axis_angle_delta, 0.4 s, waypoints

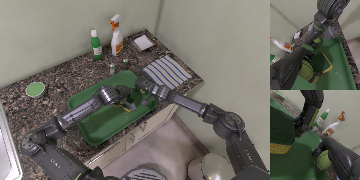R 580 210 925, 21 25 -95, 61 73 32, 0, tips 21 44 80, 17 48 124, 6 44 74, -10 40 66, -22 39 60. L 459 259 980, -1 1 -100, -94 34 1, 45, tips 16 -11 124, 21 -72 125, 4 -70 125, -13 -66 122, -27 -66 110. Camera 83 191 1694, 54 3 -84, 16 -98 7

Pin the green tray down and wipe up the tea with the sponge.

right position: 0.1 -0.1 -0.3; rotation: -0.90 0.38 -0.22 0.4; thumb: 0.0 0.0 0.0; index: 0.0 0.1 0.0; middle: 0.0 0.0 0.0; ring: 0.0 0.0 0.1; little: 0.0 0.0 0.1
left position: 0.0 2.6 0.2; rotation: -0.02 0.02 1.00 3.8; gripper: 3.0; thumb: -0.1 -0.8 0.0; index: 0.0 0.3 0.0; middle: 0.0 0.1 -0.1; ring: 0.0 0.2 -0.1; little: 0.0 0.0 0.0
